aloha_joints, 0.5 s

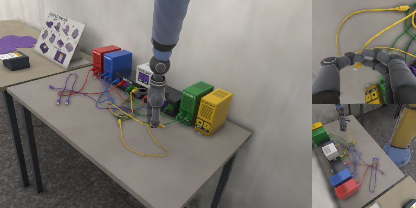R joints 57 97 -100 99 -47 -3 87, 352 -820 79, 0 0 -100, 100 6 0, 0, tips 0 -11 159, 15 6 160, -15 7 160. Torso joints 917. Base. Camera -518 -732 673, 86 -9 -50, -4 -99 11
[1.000, 1.693, -1.751, 1.731, -0.820, -0.052, 1.525, 0.00, 0.000, -0.011, 0.159, 0.015, 0.006, 0.160, -0.015, 0.007, 0.160, 0.917, 0.000, 0.000, 0.000]

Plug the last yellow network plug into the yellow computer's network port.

[1.061, 1.729, -1.768, 1.628, -0.856, 0.002, 0.703, 0.00, 0.000, -0.007, 0.156, 0.015, 0.003, 0.158, -0.015, 0.003, 0.158, 0.919, 0.000, 0.000, 0.000]
